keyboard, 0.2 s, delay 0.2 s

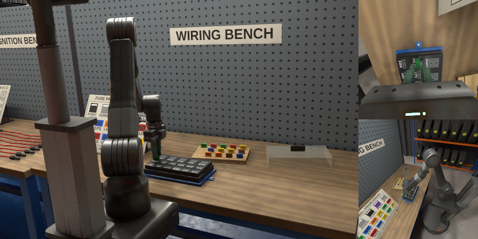R -133 579 1518, 0 100 0, 47 0 88, 20. Base. Camera 659, -2 27 96, 100 6 0

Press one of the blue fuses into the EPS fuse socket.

> d39 r3 w24 q2
